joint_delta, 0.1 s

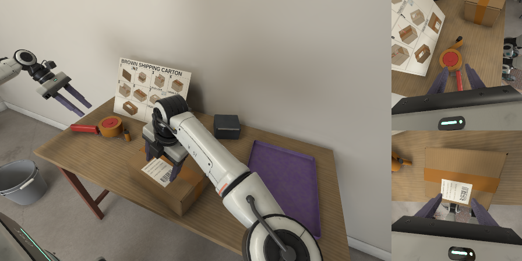R joints 108 26 -89 93 -69 84 73, 459 -31 156, 2 25 -97, -9 -96 -25, 92. L joints 109 69 -102 60 125 -88 109, 528 462 148, 26 -50 -83, -89 -45 0, 54. Torso joints 229. Base. Camera 201 -299 642, 65 37 -67, 51 -86 3

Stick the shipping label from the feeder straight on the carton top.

R531363458404493588529500 L501500500502500500502500 B500500500
